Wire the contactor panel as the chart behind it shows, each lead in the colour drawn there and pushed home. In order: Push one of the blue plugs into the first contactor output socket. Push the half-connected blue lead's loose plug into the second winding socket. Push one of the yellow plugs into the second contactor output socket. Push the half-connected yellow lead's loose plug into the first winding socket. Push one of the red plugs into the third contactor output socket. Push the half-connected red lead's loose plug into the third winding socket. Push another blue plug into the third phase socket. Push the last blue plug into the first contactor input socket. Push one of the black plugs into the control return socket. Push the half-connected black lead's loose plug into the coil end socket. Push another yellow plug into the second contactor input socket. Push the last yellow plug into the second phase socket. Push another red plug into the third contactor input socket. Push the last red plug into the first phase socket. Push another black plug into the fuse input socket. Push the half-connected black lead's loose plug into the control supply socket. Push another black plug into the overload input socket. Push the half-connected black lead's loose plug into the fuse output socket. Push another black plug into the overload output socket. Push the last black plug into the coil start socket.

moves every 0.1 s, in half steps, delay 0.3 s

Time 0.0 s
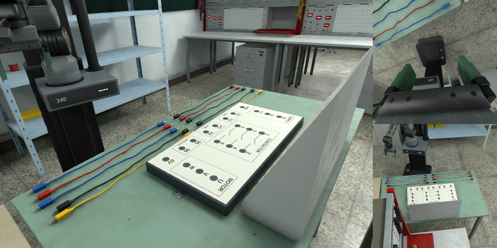C528 R396539401500600500420500440094e370458476

hold
B500500503
B500500511
B500500522
B500500534
R502500502 B500500543
B500500552
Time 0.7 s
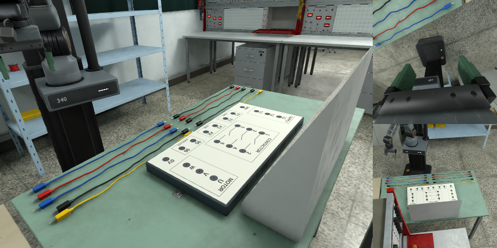C528 R398539402500600500421500439094e371458476

B500500559
B500500565
B500500570
R502500500 B500500575
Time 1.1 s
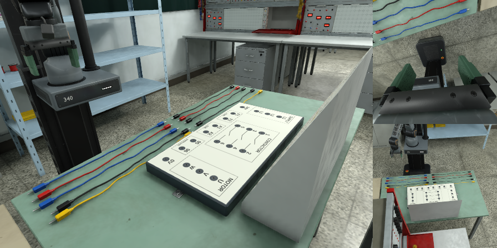C528 R414539410500600500431500428094e375458479

B500500578
B500500579
B500500577
B500500575
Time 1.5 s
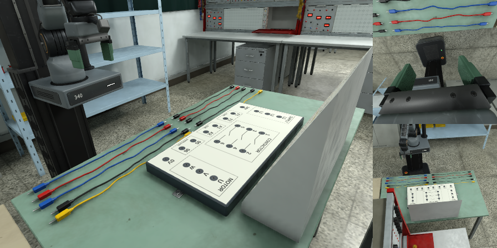C528 R435539425500600500448500415094e382458484

B500500572
B500500567
B500500560
B500500551
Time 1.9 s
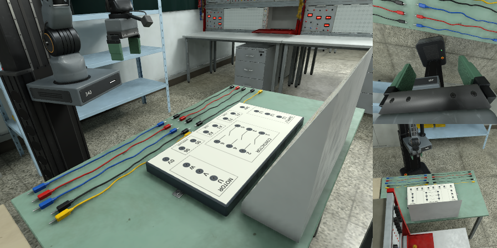C528 R454539447500600500469500405094e389458492

B500500543
R498500498 B500500533
B500500523
B500500512
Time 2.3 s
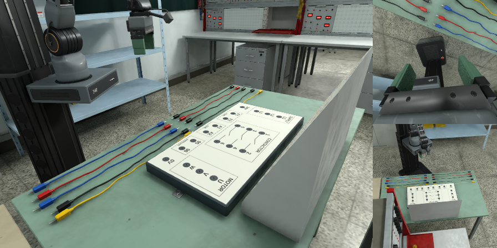C528 R464539466500600500487500401094e392458499

R500500498 B502500504
B510500500
B522500499
B535500499
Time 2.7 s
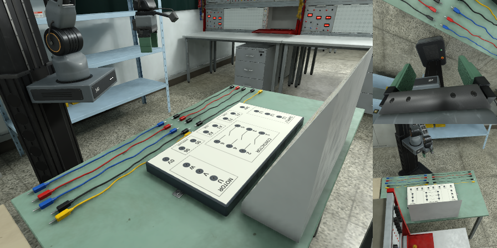C528 R466539472500600500493500400094e393458502

B545500500
B552500500
B558500500
B562500500
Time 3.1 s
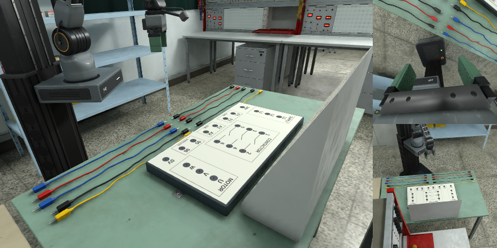C528 R478539471500600500493500400094e402458501

B563500501
B561500501
B557500500
B551500500
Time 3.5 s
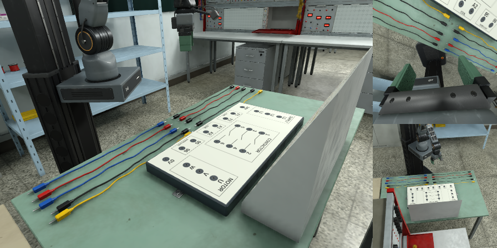C528 R500539469500600500493500400094e427458499

B542500500
B531500500
B520500500
B508500499
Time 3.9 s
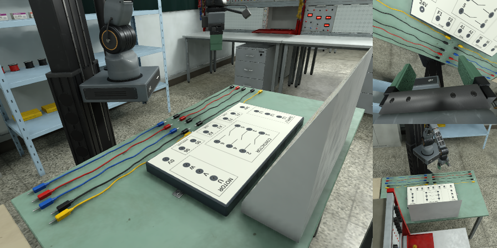C528 R528539467500600500493500400094e452458497

B501500493
B499500481
B500500467
R502500498 B500500455
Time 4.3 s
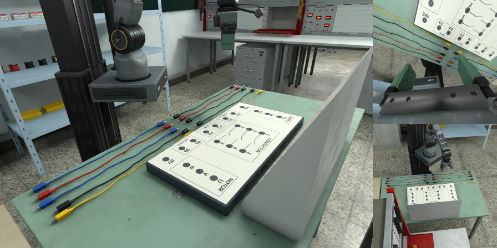C528 R535539466500600500493500400094e462458496

B500500445
R498500498 B500500436
B500500430
B500500427
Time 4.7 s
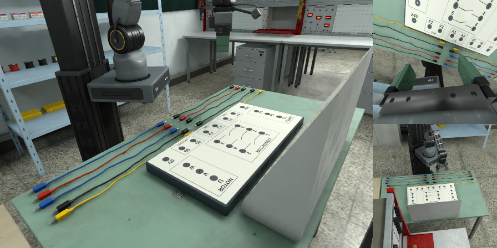C528 R530539454500600500482500402094e461458493

B500500426
B500500427
B500500431
B500500438
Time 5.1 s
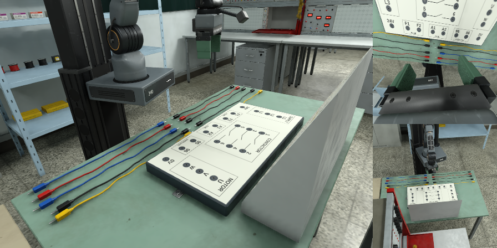C528 R516539432500600500461500408094e456458485

B500500446
B500500456
B500500468
B500500482
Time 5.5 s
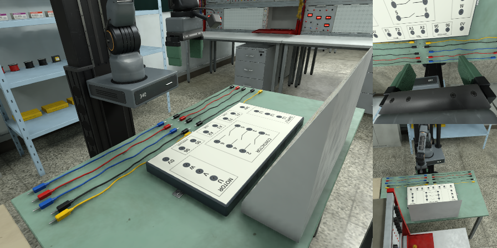C528 R498539415500600500443500418094e451458478

R502500502
hold
hold
hold
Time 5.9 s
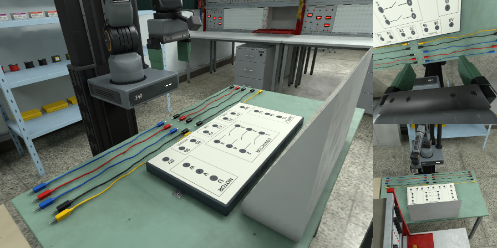C528 R490539409500600500436500423094e448458476

hold
hold
hold
R500498500e498506502
Re496512504
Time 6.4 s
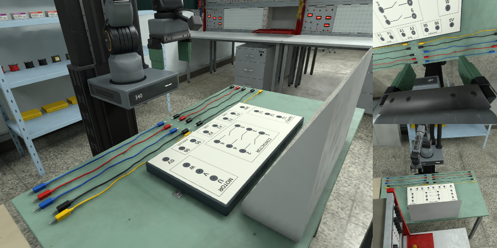C528 R491539409500600500437500423094e448458476

Re496516504
Re497518506
Re497522506
Re495526507
Re495530507
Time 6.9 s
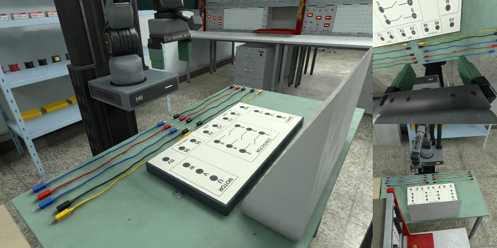C528 R491539409500600500437500423094e447460476

Re495532507
Re495534507
Re495536507
Re497538506
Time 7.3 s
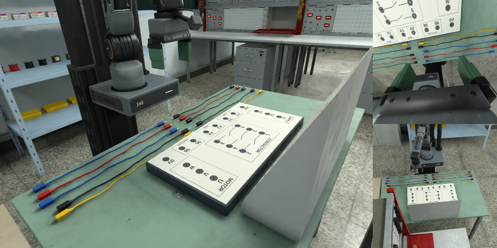C528 R491539409500600500437500423094e446465478

Re496538504
Re496538504
Re498538504
Re498538502
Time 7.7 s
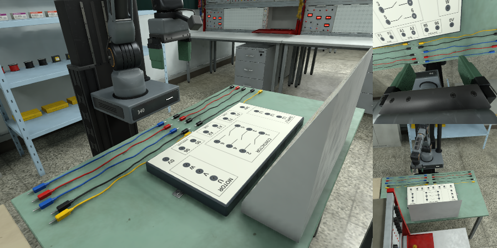C528 R491539409500600500437500423094e445473480

Re498538502
Re500540500
Re500542500
Re500542500
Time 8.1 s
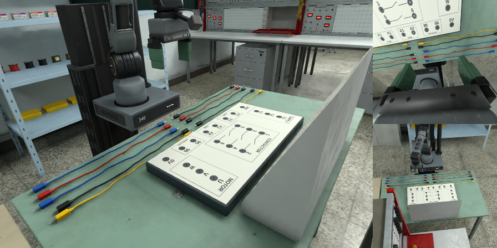C528 R491539409500600500437500423094e445482480

Re502542498
Re502542496
Re502540496
R500502500e502534496
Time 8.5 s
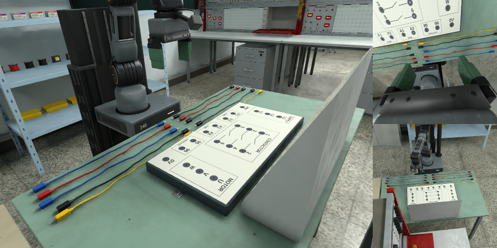C528 R491538409500600500437500423094e445491481

Re502526496
Re502520496
Re502516498
hold
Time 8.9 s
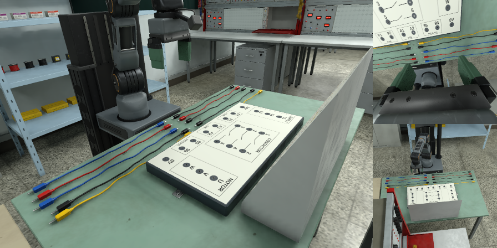C528 R491539409500600500437500423094e445500480

hold
hold
hold
R498508502502506504460
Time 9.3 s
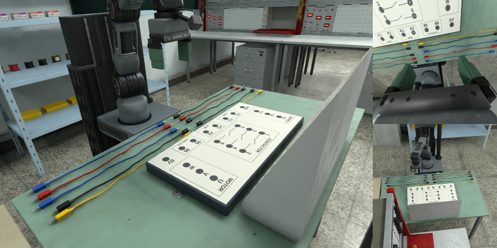C528 R491539409500600500437500423094e445503480

R494514505505514506460
R493520507509518509460
R491524509511522511500
R491530511513526511460
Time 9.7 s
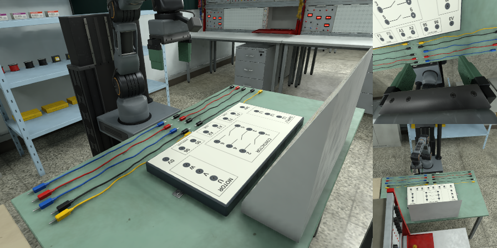C528 R490540409498600501434500425094e445503479

R487532513513528511460
R485536514515530513460
R487540515517530512464
R488542517519530510500
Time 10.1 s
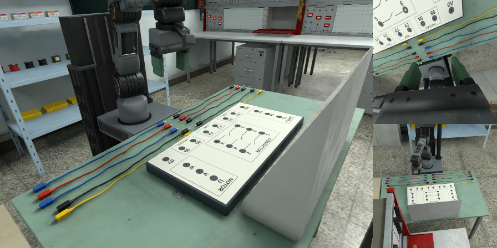C528 R488545412492599511422500438063e446504478

R486542520519532508500
R486544518519532506500
R488546517519530506500
R488548519519530506500
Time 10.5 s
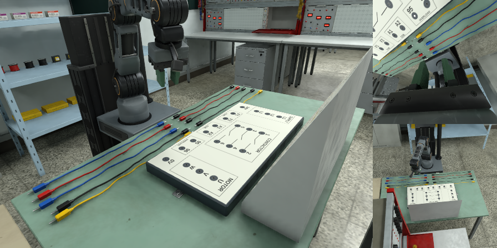C528 R485554415488596527409500458027e447504475

R488548519521532504500
R488548519520532502500
R488548519520530502500
R488546519520530500500
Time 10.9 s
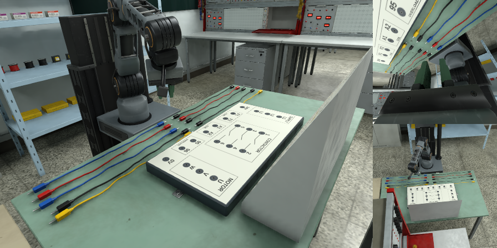C528 R482565419492590543402500481022e447505473

R488546517520532500500
R490546517520532498500
R492546517520530496500
R492544517520530496500
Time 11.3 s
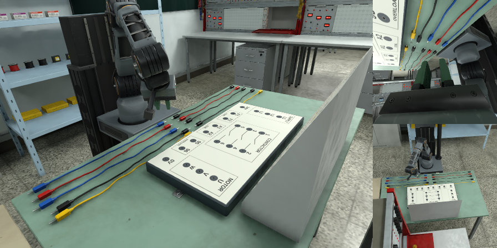C528 R480575424503582557400500505022e446506469

R491542515520532496500
R493538515519530494500
R495536513517530492500
R497534512517532490500
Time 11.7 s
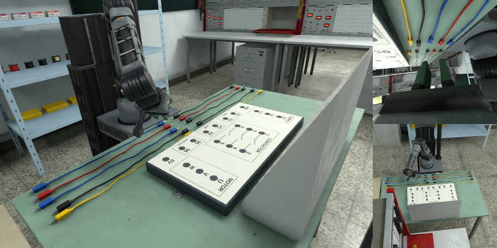C528 R478586427520572567404500529022e444508465

R497530510517532490500
R497526508515528490500
R499524506511524491500
R501518506509518493500
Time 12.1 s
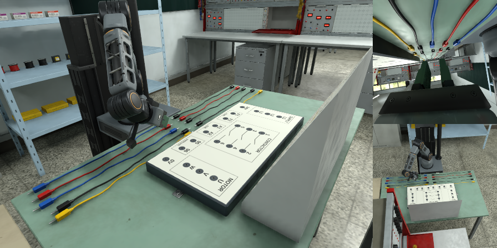C528 R477593430538562569413500549022e442510461

R500514504508514495500
hold
hold
hold
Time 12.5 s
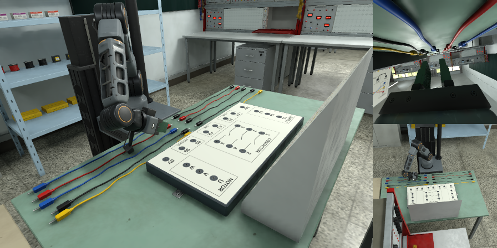C528 R476598432556551566424500565022e439511458

hold
R502500500500500498500
hold
R500500500500500500500
hold
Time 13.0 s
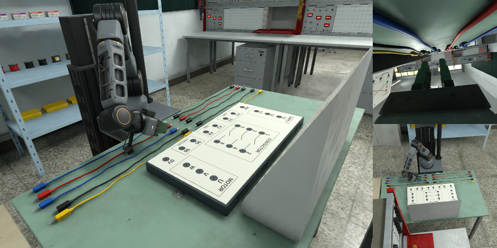C528 R476599432557550565425500566022e439512457

hold
R509502511
R521504524
R532508537500498500500
R534512543
R525520532
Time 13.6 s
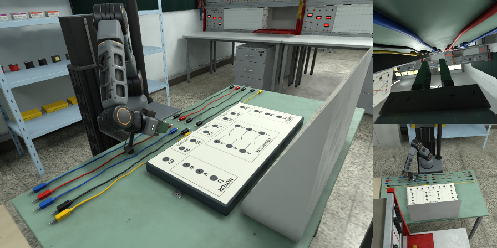C528 R477599433557550565425500566022e439511457

R512526515
R504526504
R500520500
hold
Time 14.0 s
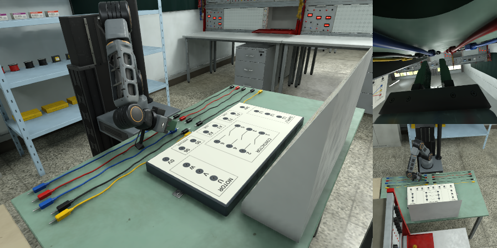C528 R484602441557550565424500566022e442510460

R500502500
R500502500500500500478
hold
hold
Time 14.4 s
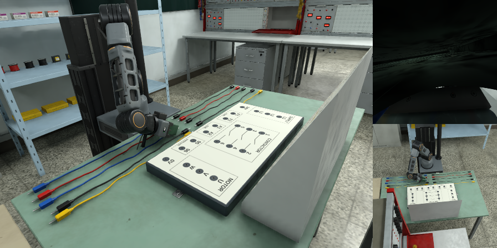C528 R484606441557550565425500566022e443512457

hold
hold
hold
hold
hold
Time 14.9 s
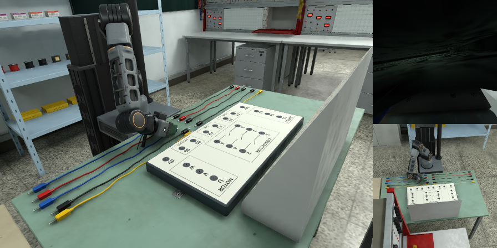C528 R484606441557550565425500566012e443512457

R500492500
R500484500500498502500
R500474500494494505500
R502468496489490509500
R507468493485484512500
R511472489481480514500
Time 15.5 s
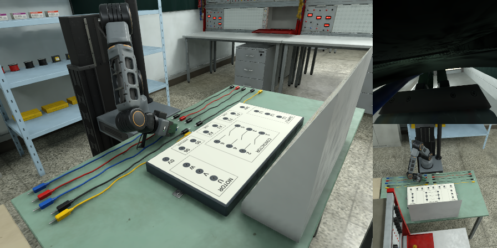C528 R484604441556550566424500565012e443511458

R515476484479478514500
R518480480477476512500
R522482478477476512500
R526482475475476513500
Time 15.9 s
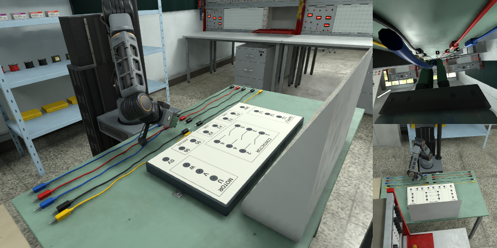C528 R485598440546560565418500558012e444508465

R529486473473476511500
R533488471475476509500
R535488468475474509500
R535488466473474507500
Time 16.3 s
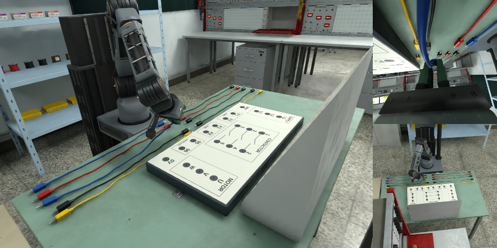C528 R490593435526577559408500540012e447507469

R537490464472476505500
R539492464472476505500
R541494464472476503500
R543494464472476501500
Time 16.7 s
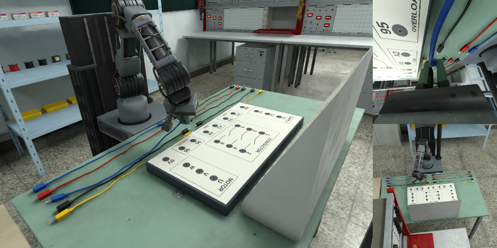C528 R498590428510589545402500521012e452508469

R543494464472474501500
R543496464472474499500
R543498464474476497500
R543496464474476497500
